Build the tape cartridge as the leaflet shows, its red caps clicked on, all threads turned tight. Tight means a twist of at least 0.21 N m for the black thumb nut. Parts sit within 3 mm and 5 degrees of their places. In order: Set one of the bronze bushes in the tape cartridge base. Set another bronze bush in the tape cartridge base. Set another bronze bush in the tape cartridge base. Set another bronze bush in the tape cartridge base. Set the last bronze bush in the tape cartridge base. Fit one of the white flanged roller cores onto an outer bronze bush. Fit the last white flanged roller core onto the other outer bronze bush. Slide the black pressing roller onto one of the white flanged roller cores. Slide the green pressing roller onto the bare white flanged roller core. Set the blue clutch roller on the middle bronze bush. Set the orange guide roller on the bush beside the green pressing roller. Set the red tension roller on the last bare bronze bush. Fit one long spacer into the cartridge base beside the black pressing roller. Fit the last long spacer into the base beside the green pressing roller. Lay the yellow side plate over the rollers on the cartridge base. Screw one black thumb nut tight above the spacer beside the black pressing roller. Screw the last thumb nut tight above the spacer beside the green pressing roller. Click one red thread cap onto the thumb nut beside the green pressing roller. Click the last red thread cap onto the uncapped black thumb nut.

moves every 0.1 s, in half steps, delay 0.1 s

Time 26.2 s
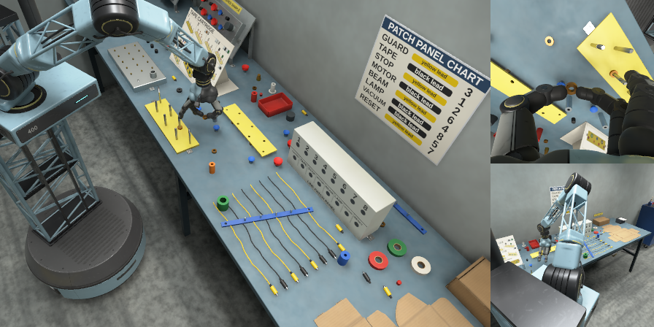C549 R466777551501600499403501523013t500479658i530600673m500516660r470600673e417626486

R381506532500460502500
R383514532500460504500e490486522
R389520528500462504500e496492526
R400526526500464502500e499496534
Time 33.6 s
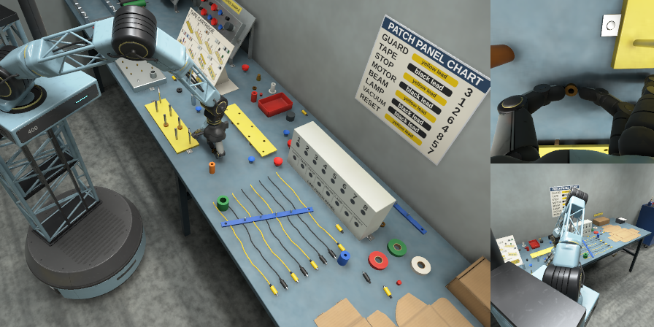C549 R480808529500600500452500588020t500477657i530625657m500521660r470625657e428646487

Rm500496500
Rt500503500m500496500
R500498500t500499500m500499500
R500492500t500501499i500496503m500497498r500496503
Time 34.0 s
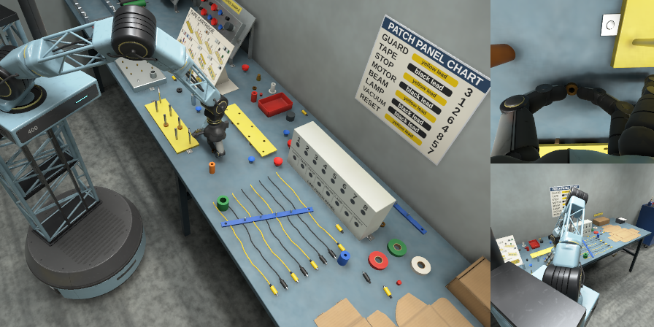C549 R481808529500600500452500588015t500479658i530625657m500518660r470625657e428645487

R500484500i500493506m500496497r500493506
R498468500t500503499i500493506m500495498r500493506
R498452500i500492506r500492506
R500432500i500492506r500492506
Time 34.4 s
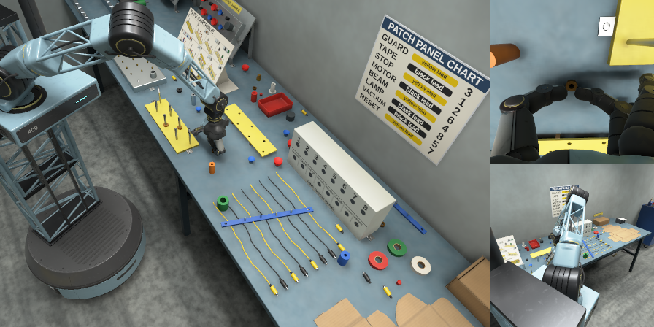C549 R480804529500600500453500588010t500480657i530618662m500513658r470618662e427643486

R496418504500496500500t500502501i500507494m500501503r500507494
R469416527500476500500t500504501i500510492m500498503r500510492
R439424555500454502500t500504501m500497502
R419434573500440502500t500505500m500495500
